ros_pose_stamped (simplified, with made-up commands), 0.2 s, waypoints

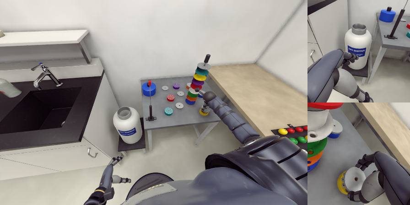R 440 -594 499, 1 -1 -100, 20 -98 1, 60, tips 14 7 124, 24 82 125, 6 82 125, -10 43 56, -22 42 51. L 262 80 510, 11 -63 -77, -98 -18 0, 96, tips 15 12 123, 21 -106 124, 4 -106 125, -13 -107 122, -28 -104 102. Base. Head -21 49. Camera 123 -28 1135, 61 -24 -75, -36 -93 0
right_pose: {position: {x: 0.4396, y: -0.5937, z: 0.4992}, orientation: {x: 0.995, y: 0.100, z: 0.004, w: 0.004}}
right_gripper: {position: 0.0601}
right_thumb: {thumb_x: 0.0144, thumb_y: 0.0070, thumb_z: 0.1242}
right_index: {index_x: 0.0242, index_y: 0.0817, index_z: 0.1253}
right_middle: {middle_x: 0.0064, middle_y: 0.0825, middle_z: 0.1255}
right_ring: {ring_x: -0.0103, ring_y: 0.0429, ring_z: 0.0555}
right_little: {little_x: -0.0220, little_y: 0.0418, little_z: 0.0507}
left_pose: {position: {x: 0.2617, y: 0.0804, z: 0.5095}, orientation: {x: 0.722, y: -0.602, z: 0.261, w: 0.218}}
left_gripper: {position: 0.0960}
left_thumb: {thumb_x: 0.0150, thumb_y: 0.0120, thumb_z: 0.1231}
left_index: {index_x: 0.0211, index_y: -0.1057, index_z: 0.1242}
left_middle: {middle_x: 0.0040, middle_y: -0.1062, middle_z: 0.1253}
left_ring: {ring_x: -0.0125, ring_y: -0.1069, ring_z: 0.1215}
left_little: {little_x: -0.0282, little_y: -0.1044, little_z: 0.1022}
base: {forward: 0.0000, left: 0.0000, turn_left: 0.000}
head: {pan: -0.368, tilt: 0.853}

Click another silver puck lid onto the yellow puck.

right_pose: {position: {x: 0.4402, y: -0.5938, z: 0.4882}, orientation: {x: 0.995, y: 0.100, z: 0.009, w: 0.004}}
right_gripper: {position: 0.0450}
right_thumb: {thumb_x: 0.0154, thumb_y: 0.0224, thumb_z: 0.1238}
right_index: {index_x: 0.0238, index_y: 0.0750, index_z: 0.1250}
right_middle: {middle_x: 0.0064, middle_y: 0.0747, middle_z: 0.1243}
right_ring: {ring_x: -0.0107, ring_y: 0.0424, ring_z: 0.0560}
right_little: {little_x: -0.0213, little_y: 0.0410, little_z: 0.0515}
left_pose: {position: {x: 0.2617, y: 0.0805, z: 0.5095}, orientation: {x: 0.722, y: -0.602, z: 0.261, w: 0.218}}
base: {forward: 0.0001, left: 0.0000, turn_left: 0.001}
